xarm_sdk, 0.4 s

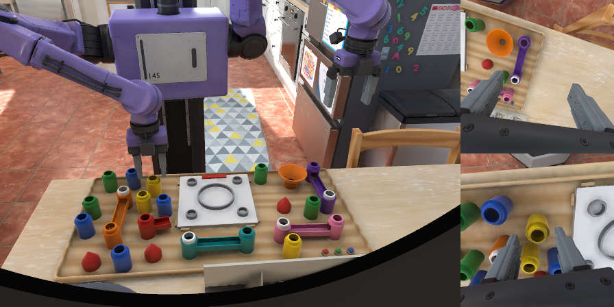R 375 -89 824, 1 0 -100, 0 100 0, 50. L 415 415 1011, 0 0 -100, 0 100 0, 94. Base. Camera 1100 -37 1349, -81 18 -55, 20 98 2
right.set_servo_cartesian([375.4, -88.8, 824.4, -179.9, 0.4, -180.0])
right.set_gripper_position(451)
left.set_servo_cartesian([415.5, 414.7, 1011.2, 180.0, 0.0, -180.0])
left.set_gripper_position(850)
base.move(0.0, 0.0, 0.0)

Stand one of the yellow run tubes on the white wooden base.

right.set_servo_cartesian([375.3, -88.6, 780.3, -180.3, 0.2, -180.0])
left.set_servo_cartesian([415.4, 414.8, 1011.2, 180.0, 0.1, -180.0])
base.move(0.1, 0.0, 0.0)
